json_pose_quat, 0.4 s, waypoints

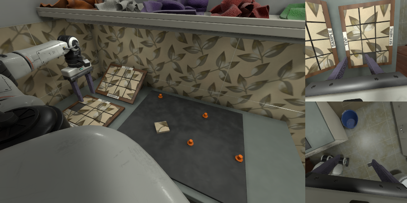R 419 -336 219, 0 0 -100, 0 -100 0, 128. L 161 753 58, 0 0 -100, -85 -53 0, 70. Base. Head 56 38. Camera 118 72 475, 44 65 -62, 83 -56 0
{"right": {"position": [0.419, -0.336, 0.219], "rotation": [0.000, -1.000, 0.001, 0.000], "gripper": 0.128}, "left": {"position": [0.161, 0.753, 0.058], "rotation": [0.001, 0.876, -0.482, -0.001], "gripper": 0.070}, "base": [0.000, 0.000, 0.000], "head": [0.978, 0.663]}

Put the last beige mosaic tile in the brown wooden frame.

{"left": {"position": [0.234, 0.632, 0.062], "rotation": [0.004, 0.921, -0.390, 0.000]}}
